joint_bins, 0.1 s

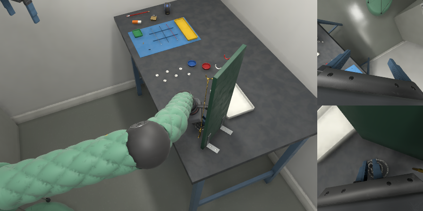R joints -61 127 23 86 75 -47 -71, 842 -695 17, 27 -42 -87, -91 -40 -8, 15. L joints 127 25 -93 99 -55 97 -104, 641 -35 551, 0 0 -100, 0 100 0, 110. Torso joints 680. Camera 162 -852 1063, 51 31 -80, 46 -89 -5

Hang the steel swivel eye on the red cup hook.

128 128 128 128 128 128 128 23 128 128 128 128 128 128 128 255 128
